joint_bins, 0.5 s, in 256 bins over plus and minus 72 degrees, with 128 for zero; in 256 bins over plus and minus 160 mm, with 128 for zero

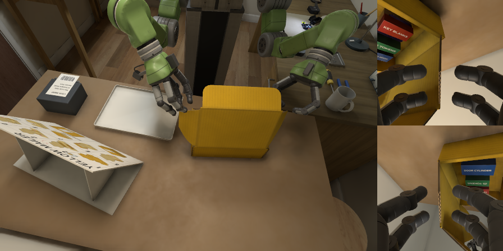R joints 14 -7 58 83 164 139 -31, 554 -170 209, 41 48 -77, -90 36 -25, 30, tips 19 -23 146, 18 23 147, -18 23 147, -18 -23 147. L joints 9 -3 31 111 164 128 1, 554 148 192, 57 -40 -72, 71 68 18, 30, tips 19 23 130, 18 -23 131, -18 -23 131, -18 23 131. Torso joints 702. Base. Camera 920 -183 642, -56 6 -82, 3 100 6

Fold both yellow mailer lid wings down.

123 141 100 142 129 122 134 59 128 129 128 128 127 128 128 128 128 128 129 128 123 143 102 135 129 120 133 59 128 127 128 128 129 129 128 129 129 128 127 128 128 128 128 128
